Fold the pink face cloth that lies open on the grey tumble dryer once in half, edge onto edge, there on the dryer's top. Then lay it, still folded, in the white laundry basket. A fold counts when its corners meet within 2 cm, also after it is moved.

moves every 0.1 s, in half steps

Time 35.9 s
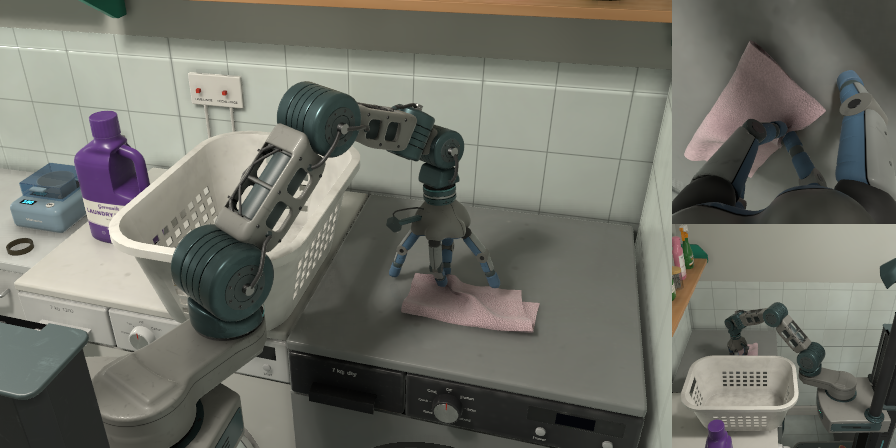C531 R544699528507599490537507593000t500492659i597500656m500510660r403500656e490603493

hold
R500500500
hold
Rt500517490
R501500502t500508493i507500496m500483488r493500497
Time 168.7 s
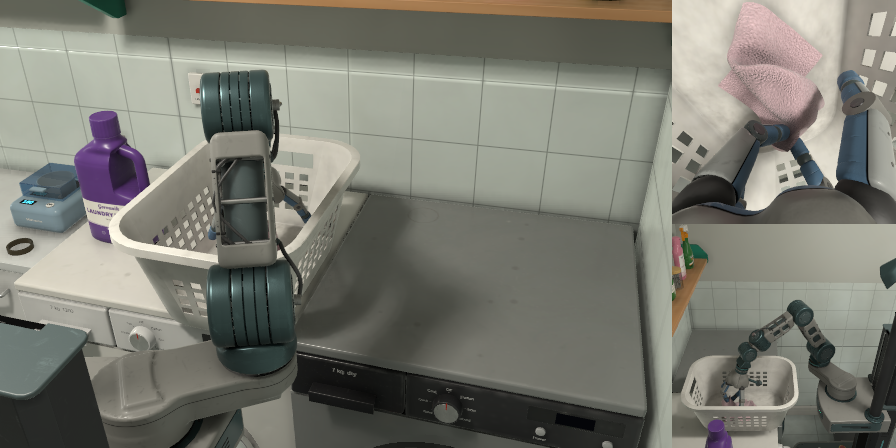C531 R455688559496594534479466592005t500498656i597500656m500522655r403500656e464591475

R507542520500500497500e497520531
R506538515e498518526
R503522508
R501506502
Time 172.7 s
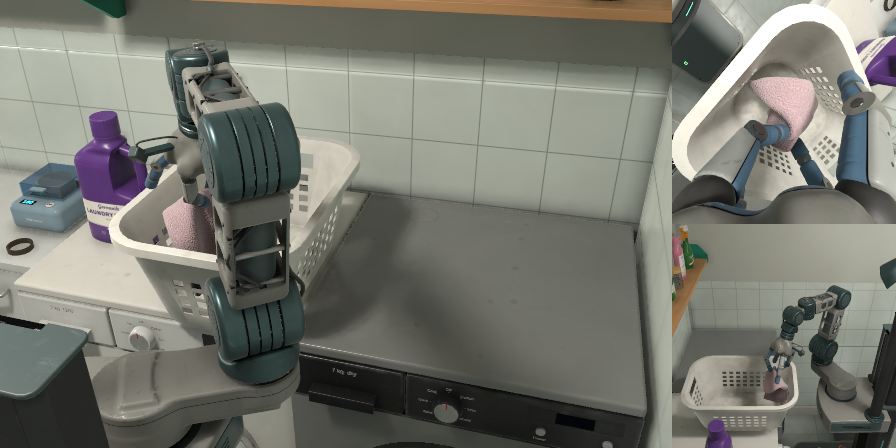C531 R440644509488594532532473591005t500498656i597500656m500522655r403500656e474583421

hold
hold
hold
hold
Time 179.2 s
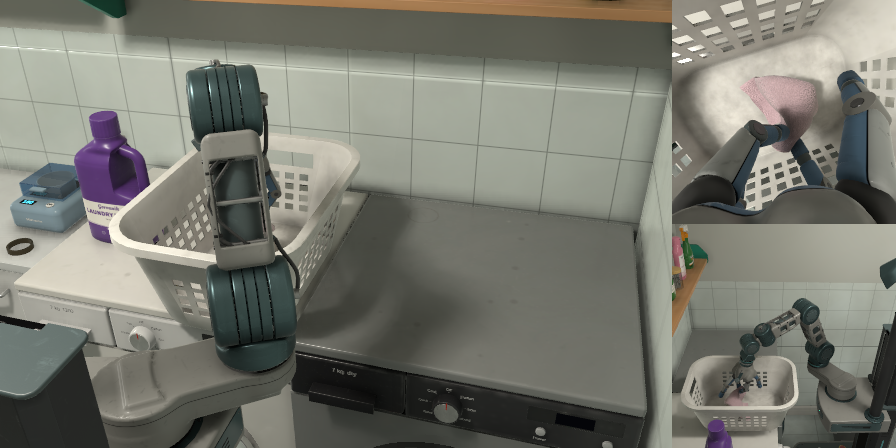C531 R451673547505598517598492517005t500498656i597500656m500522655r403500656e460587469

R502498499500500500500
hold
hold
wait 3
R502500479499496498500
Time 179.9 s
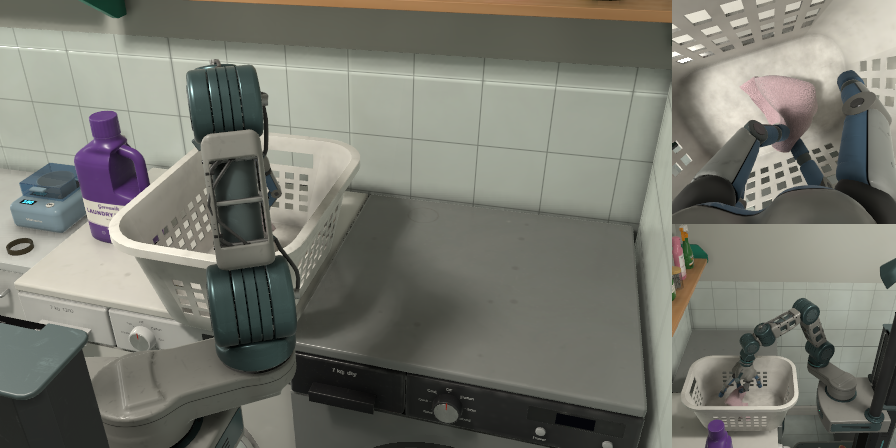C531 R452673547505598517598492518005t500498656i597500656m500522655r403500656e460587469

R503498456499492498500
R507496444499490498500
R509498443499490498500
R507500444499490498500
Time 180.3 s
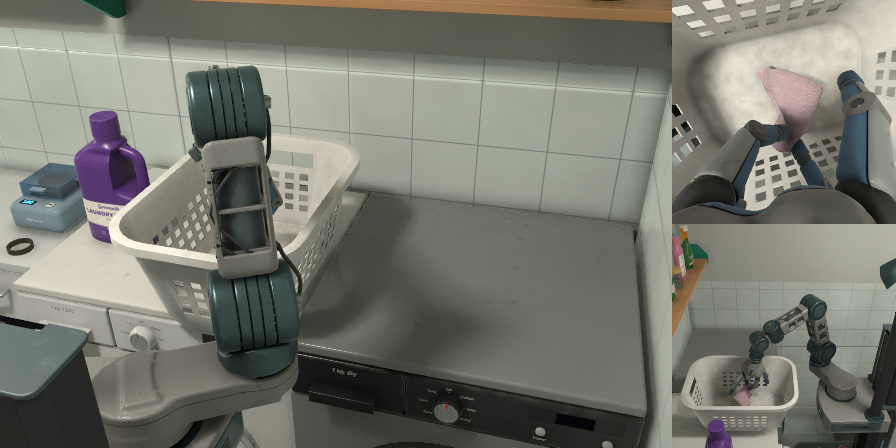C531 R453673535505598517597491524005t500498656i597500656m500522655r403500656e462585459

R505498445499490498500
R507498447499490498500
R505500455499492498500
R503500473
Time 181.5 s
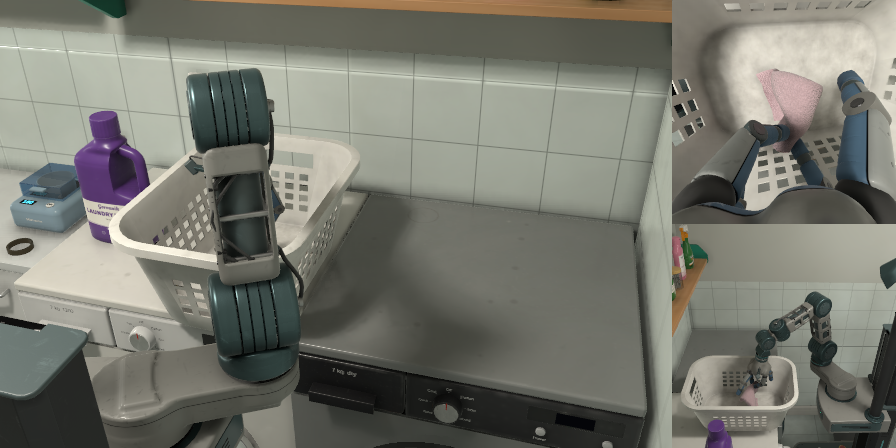C531 R455674531505598517592489538005t500498656i597500656m500522655r403500656e464583452

R504514558501478494500
R502516555501474494500e493520549
R501518553501472494500
R502518548501466492500
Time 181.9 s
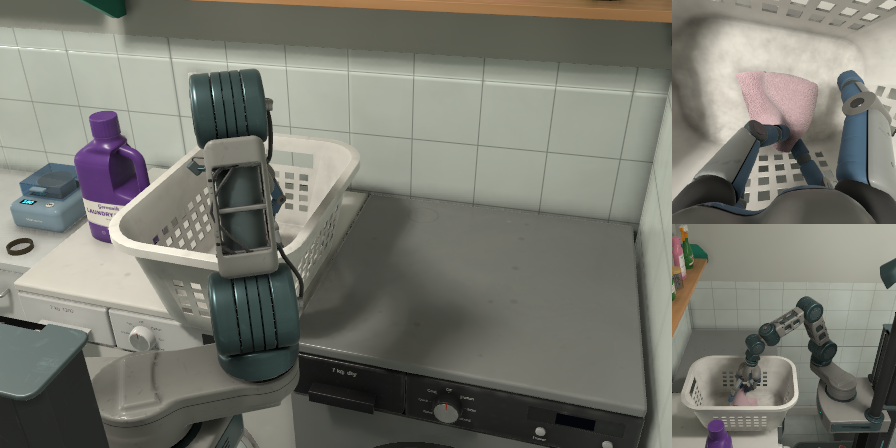C531 R455677541506598518584486553005t500498656i597500656m500522655r403500656e462587463

R499520547503460490500
R498522546503456490500
R501522540502456489500
R501520536500458490500
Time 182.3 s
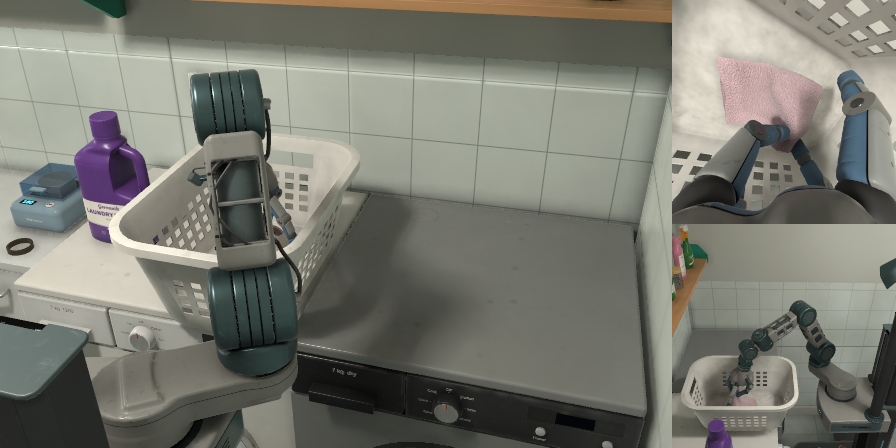C531 R455682551507598521562480576004t500498656i597500656m500522656r403500656e461590472

R499518530500458490500
R501516526500458490500
R503516525500458490500
R503516525499458491500
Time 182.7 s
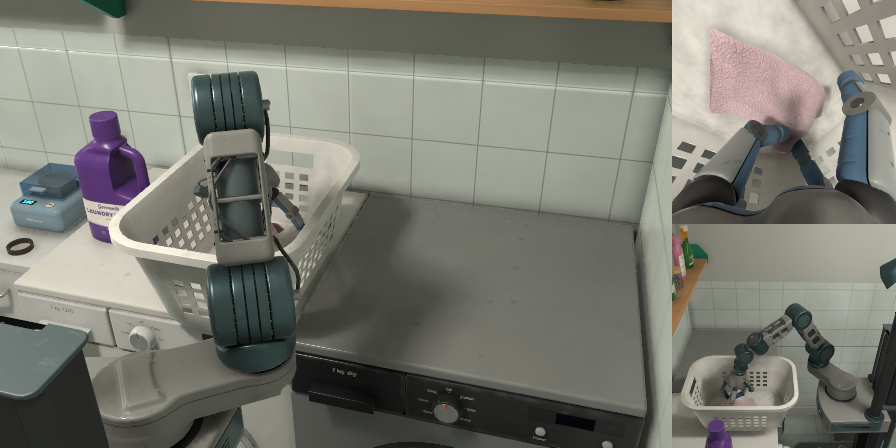C531 R455686558507597522530477592004t500498656i597500656m500522656r403500656e460592478

R503514525499462491500
R502510513500476493500
R501502504
hold
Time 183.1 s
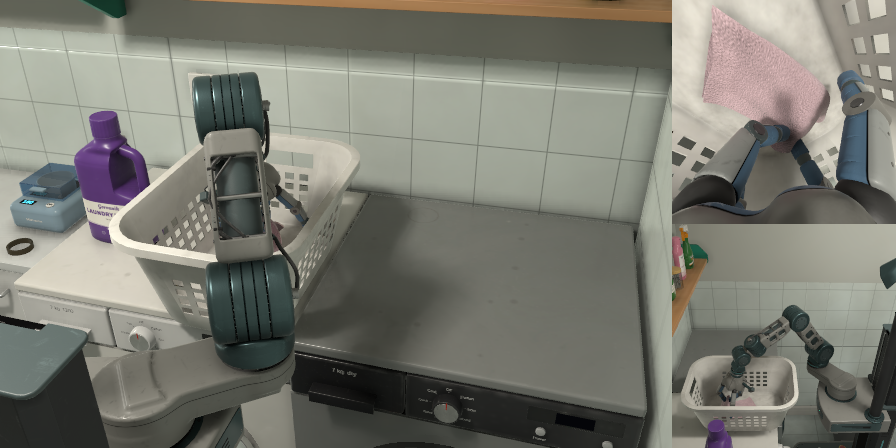C531 R456687560507597523515476596004t500498655i597500656m500522656r403500656e459594481

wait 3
R500500500
R500502500501494502500t500509494i501500500m500485492r499500500
R502508503504482502500t500496499i510500495m500493497r490500495
R503512505505472504500t500478502i520500488m500504501r482500489
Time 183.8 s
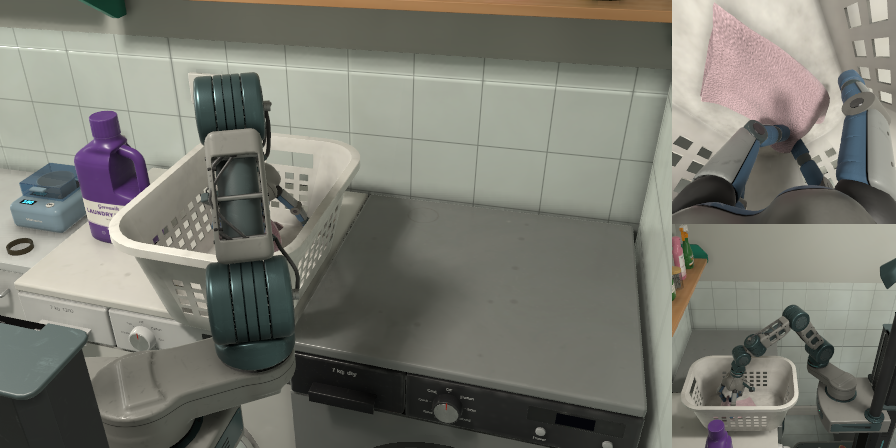C531 R456688560506597524513475596005t500498655i598500655m500522656r402500656e460594480

R503512505505466504500t500474502i520500487m500510502r484500490
R505510507503470505500t500475501i514500490m500512502r486500490
R504506509502480503500t500486500i511500492m500508501r489500492
R505504511501488502500t500495500i507500494r491500493
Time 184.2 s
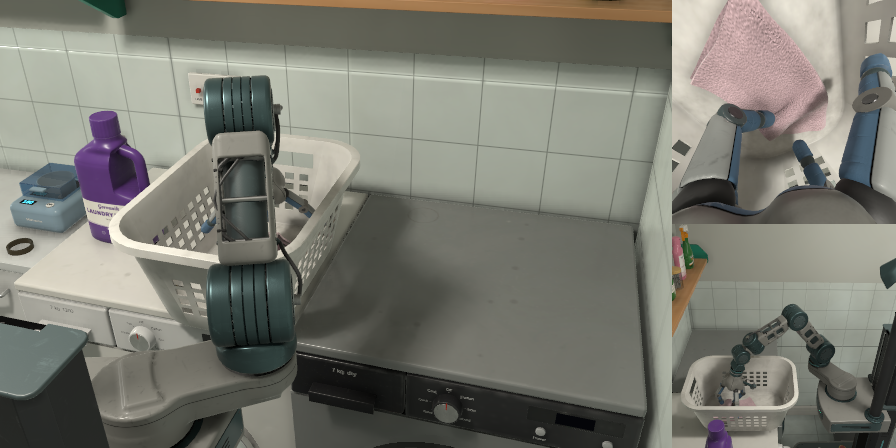C531 R456690562497596528491472596044t500469657i619500642m500532657r382500643e463595480

R502502510r494500495
R502500510
R504498512
R504500512
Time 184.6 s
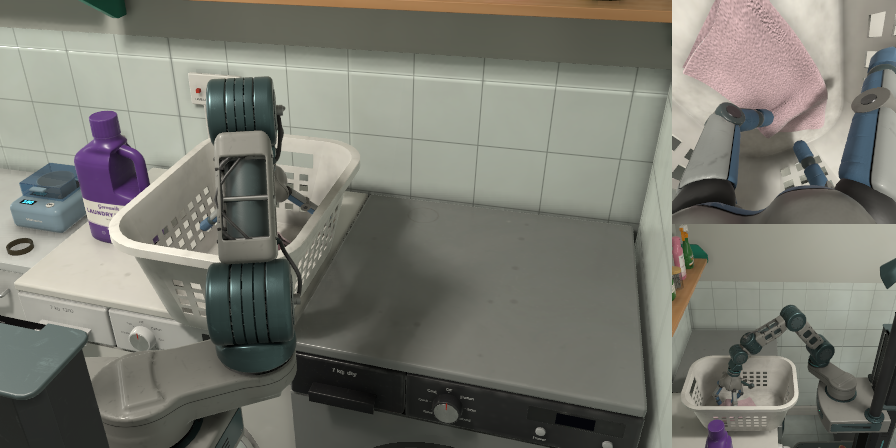C531 R457690565497596527489472595045t500468657i624500638m500532657r376500638e464596482

R501500509
R502500506
R503500505
R502500503
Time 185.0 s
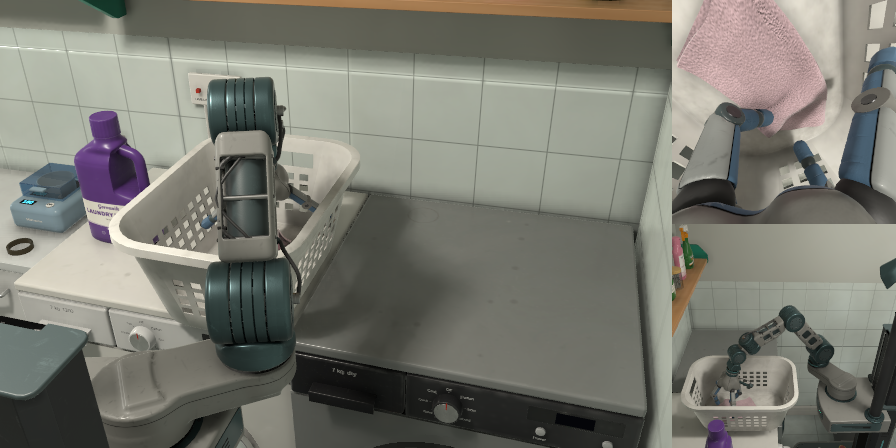C531 R458690566497596528489472595045t500468657i624500638m500532657r376500638e464596484

hold
hold
R499498488502490499500t500503500m500498500
R497498475503480500500t500511500m500489500
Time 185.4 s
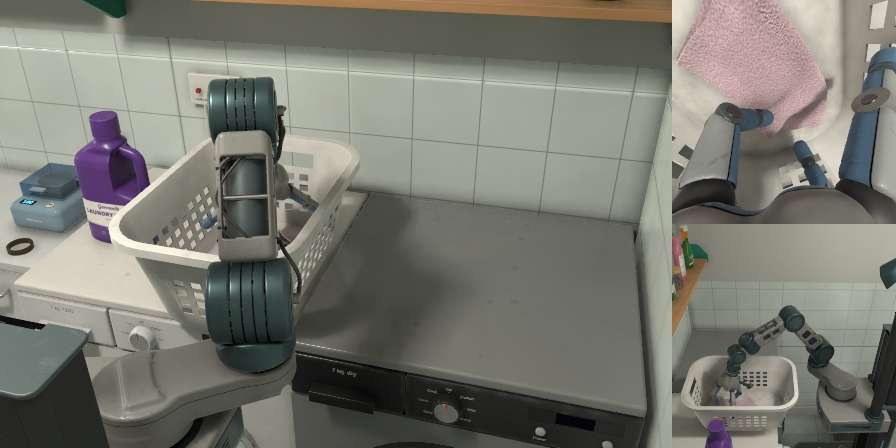C531 R457690566496596528486472595044t500469657i624500638m500532657r376500638e464596483

R497496468503476500500t500511500
R495498469501476502500t500511500m500489500
R495498472501476502500t500505500m500496500
R497498471503476500500t500504500m500496500e511496470
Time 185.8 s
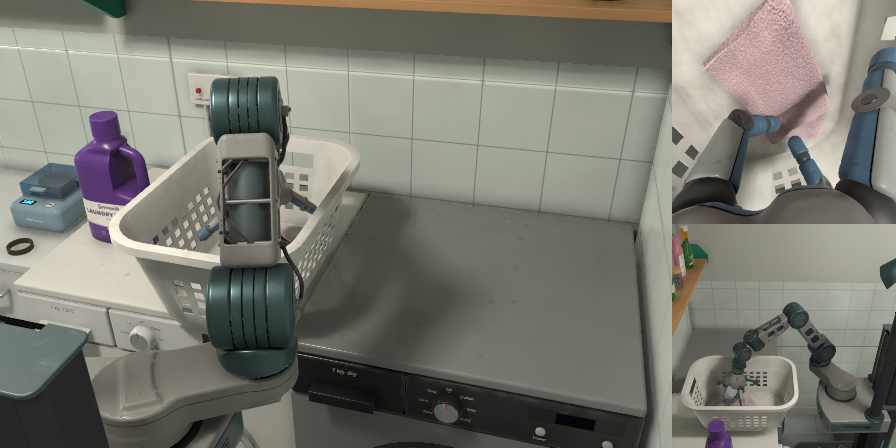C531 R456690559491595528470470591020t500481657i624500638m500521657r376500638e466594477

R497504471503478500500t500501499m500498499e510500473
R499510474501480502500t500506497i498500502m500491496r501500501
R497522482t500502499i499500500m500497499r500500499
R499530491500496500500t500506498i498500502m500491496r502500502
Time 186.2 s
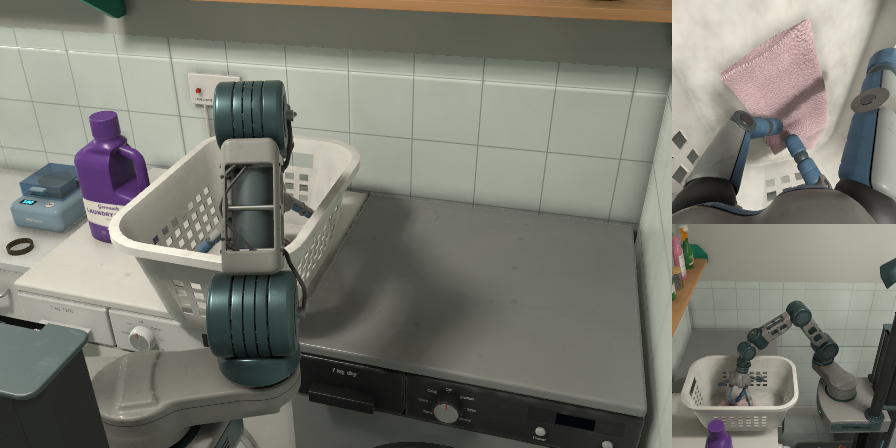C531 R456691554486595528458469585012t500485656i624500639m500516655r377500639e468594474

R499532496t500509496i494500505m500487493r506500505
R500528497t500510495i493500506m500485492r507500506
R500526497t500496502i502500498m500505503r498500498
R500520497t500491504m500510506
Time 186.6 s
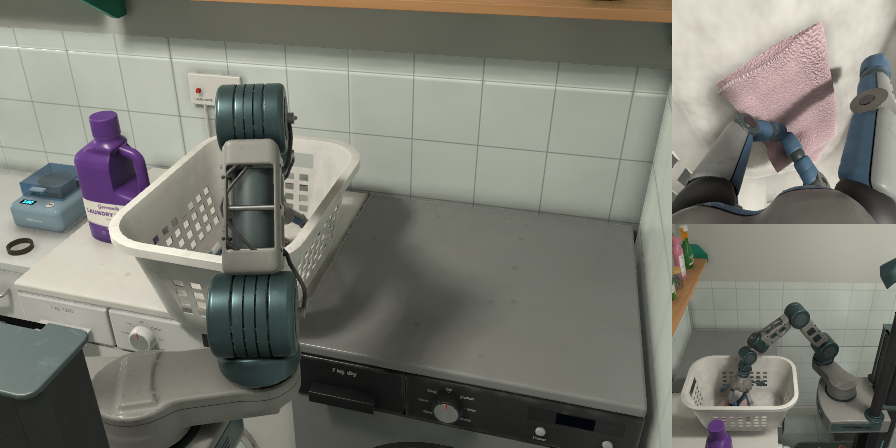C531 R456698553486595528458469585000t500491653i618500643m500507652r382500643e468596476

R496512488t500492504
R493504476
R491502467t500496502
R491502467t500496502m500501501
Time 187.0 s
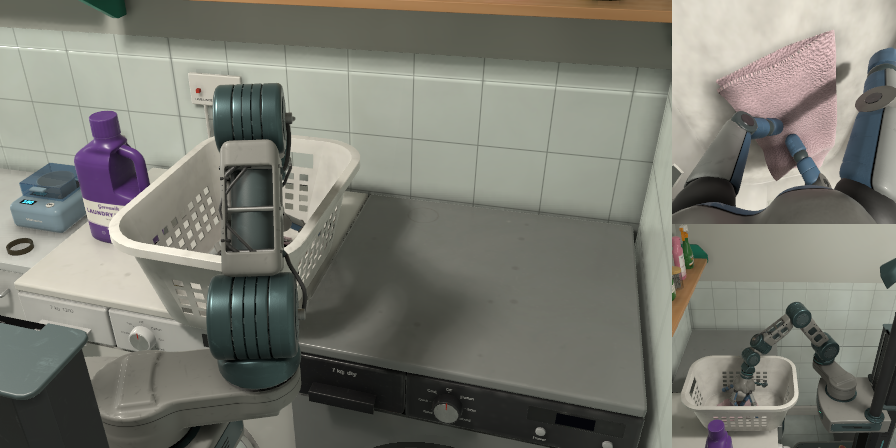C531 R455700549486595528458469585012t500485656i624500638m500516657r377500638e468595473

R491502467t500496502
R490502465t500495502
R490502465t500495503
R491502467
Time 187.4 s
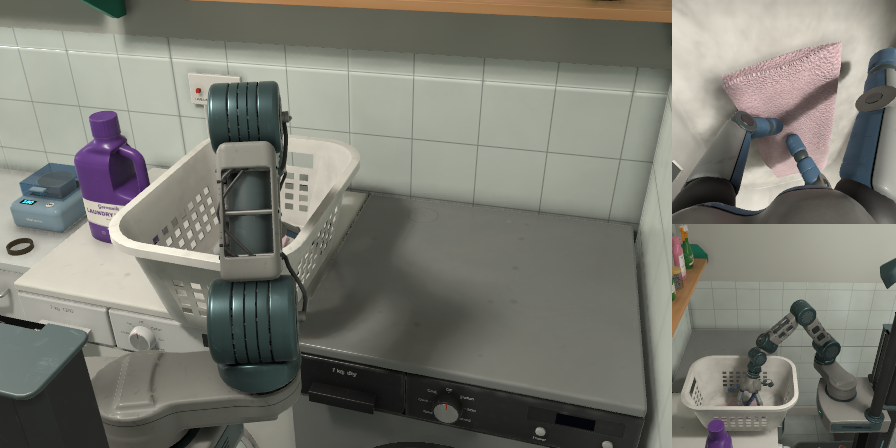C531 R453700542487595528458468585013t500485657i624500638m500517658r377500638e467592468

R491504467t500495503
R493504469
R495504479t500494502
hold
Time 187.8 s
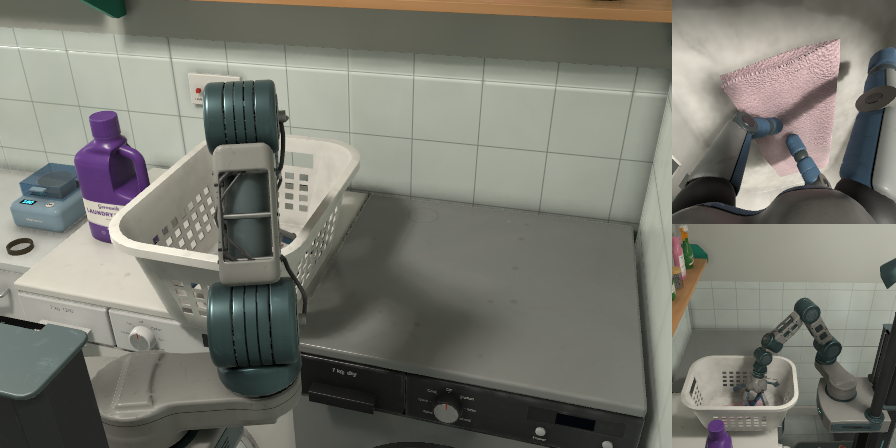C531 R451700536486595529458468585013t500485657i624500638m500517658r377500638e466590464

Rt500494502
Rt500494502
R499500498t500487502m500506500
R500478500495500496500t500473501m500517500
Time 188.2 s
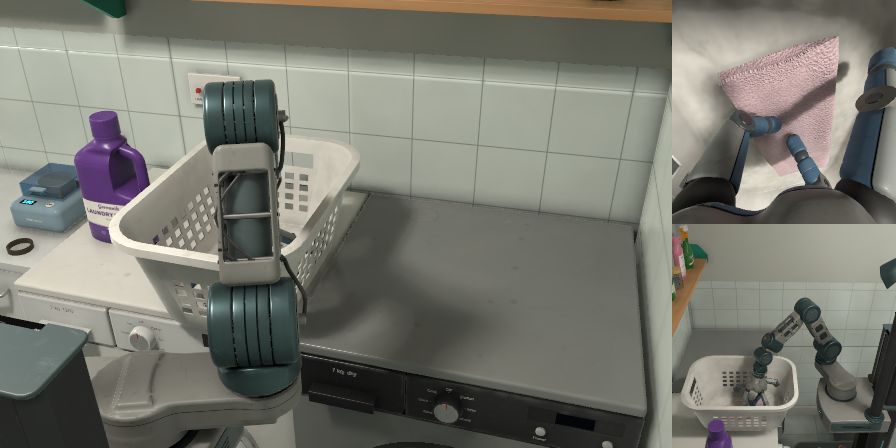C531 R451699536487595528458469585021t500479657i624500638m500520658r377500638e466590464

R500454500491500494500t500471500m500517500
R498436501490500492500t500478499
R497428500489500491500t500499499
R496422498488502489500t500509500
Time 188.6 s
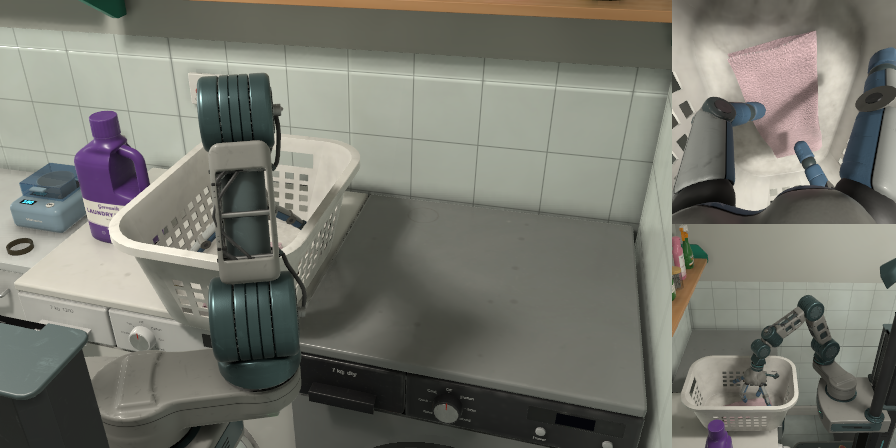C531 R451685536493598520456478587059t500456657i624500638m500534658r377500638e465587460

R494418495490502490500t500511500
R490406490498500494500
R489396484506500498500
R486392480511500502500
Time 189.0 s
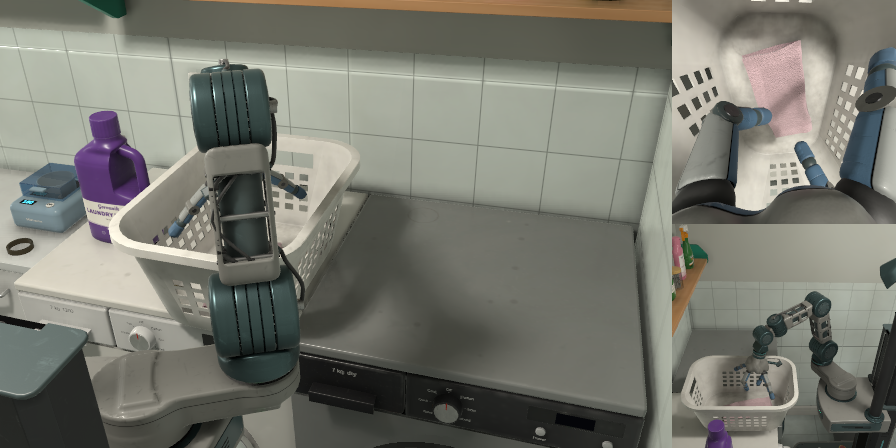C531 R449665533496598521456479587050t500465657i624500638m500535658r376500638e465583452

R486392480515500504500
R487396482515500504500
R487402482513500505500
R488420486510498503500
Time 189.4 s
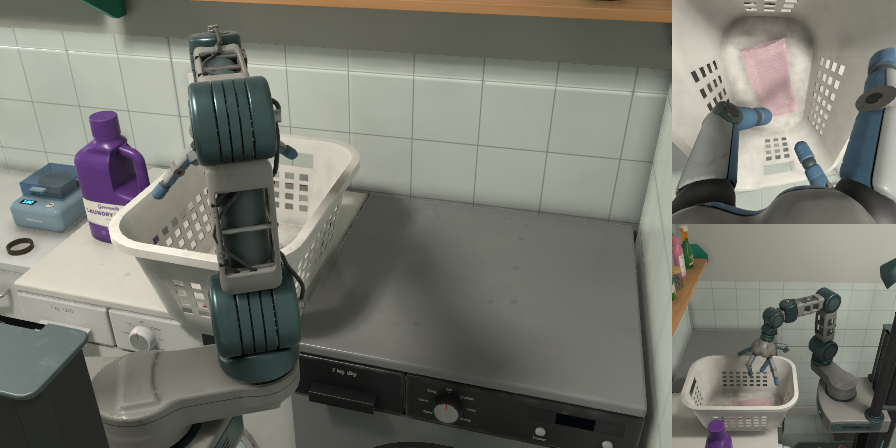C531 R446643529493594532457468584050t500465657i624500638m500535658r376500638e467581439

R493444490506500501500
R498472497501500502500
R498490501
hold
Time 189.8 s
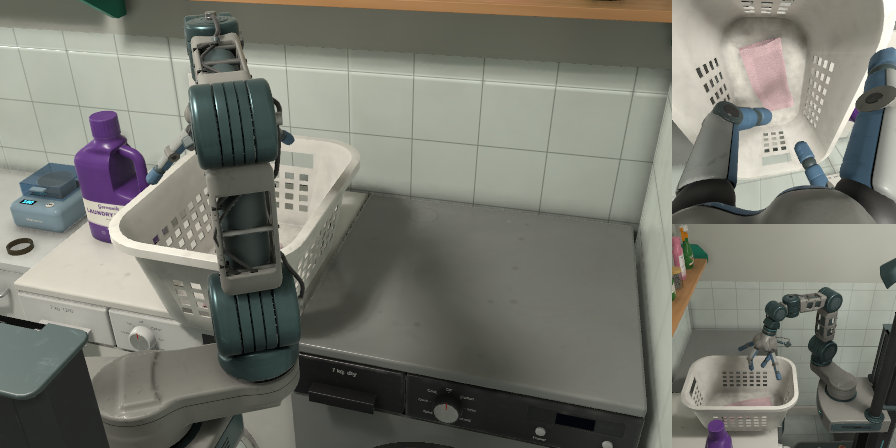C531 R446637528492594533457467584050t500465657i624500638m500535658r376500638e468581437

R500502500
hold
hold
hold
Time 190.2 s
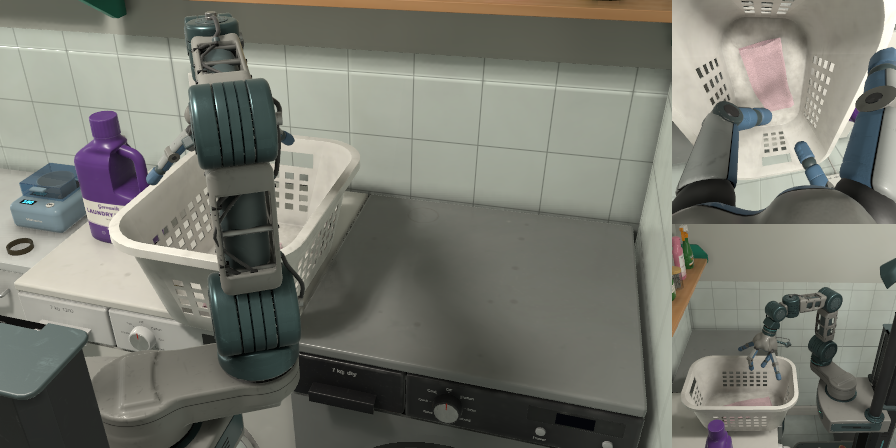C531 R446637528492594533457467584050t500465657i624500638m500535658r376500638e468581437

hold
hold
hold
hold
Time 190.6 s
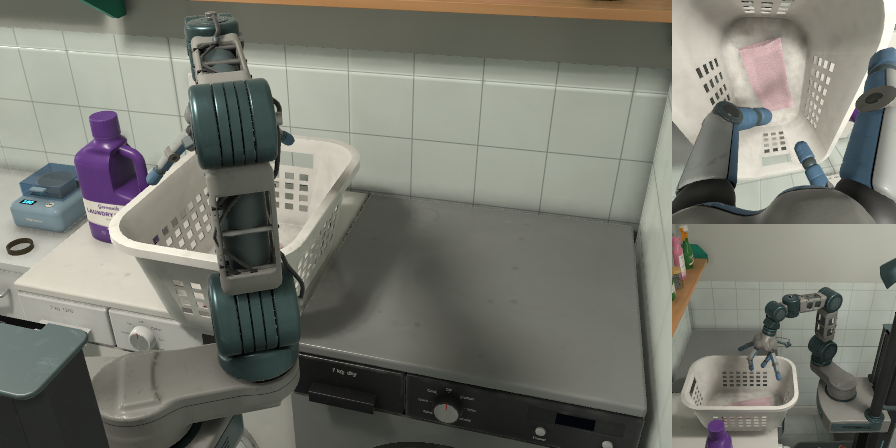C531 R446638528492594533457467584050t500465657i624500638m500535658r376500638e468581437

hold
hold
hold
hold
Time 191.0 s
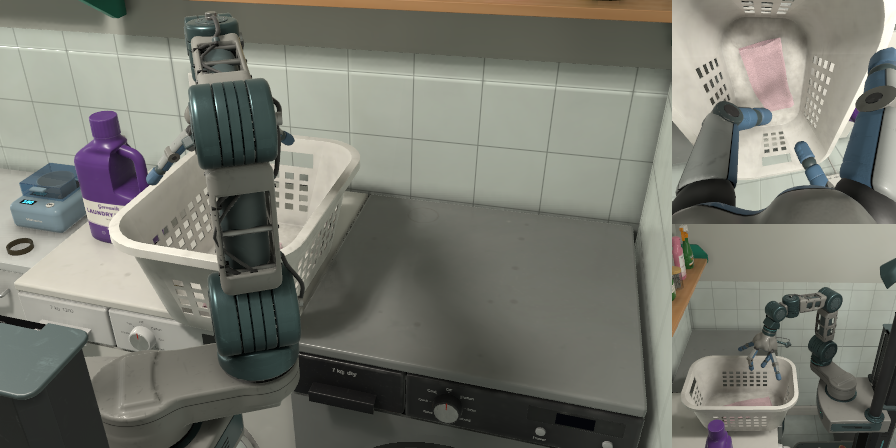C531 R446638528492594533457467584050t500465657i624500638m500535658r376500638e468581437

done
